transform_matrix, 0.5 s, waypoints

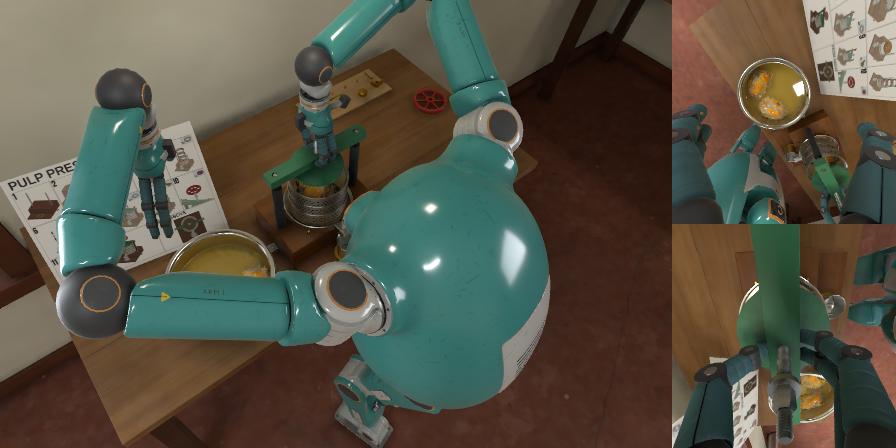R 358 -80 270, -1 0 -100, -97 25 1, 28, tips 0 -23 145, 12 22 146, -12 22 146. L 440 247 377, 0 0 -100, 71 -70 0, 126, tips 0 88 137, 12 -87 139, -12 -87 139. Base. Camera -141 489 1104, 34 -44 -83, -78 -63 2
right matrix: -0.251 -0.968 -0.009 0.358 -0.968 0.251 -0.001 -0.080 0.003 0.008 -1.000 0.270; gripper: 0.028; thumb: 0.000 -0.023 0.145; index: 0.012 0.022 0.146; middle: -0.012 0.022 0.146
left matrix: 0.702 0.712 0.004 0.440 0.712 -0.702 0.004 0.247 0.006 0.000 -1.000 0.377; gripper: 0.126; thumb: 0.000 0.088 0.137; index: 0.012 -0.087 0.139; middle: -0.012 -0.087 0.139
base: 0.000 0.000 0.000

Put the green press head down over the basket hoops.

right matrix: -0.251 -0.968 -0.012 0.358 -0.968 0.251 -0.004 -0.080 0.007 0.010 -1.000 0.270; gripper: 0.013; thumb: 0.000 0.004 0.133; index: 0.012 0.000 0.138; middle: -0.012 0.001 0.139
left matrix: 0.702 0.712 0.004 0.440 0.712 -0.702 0.004 0.247 0.005 0.000 -1.000 0.377; thumb: 0.000 0.087 0.138; index: 0.012 -0.086 0.139; middle: -0.012 -0.086 0.138
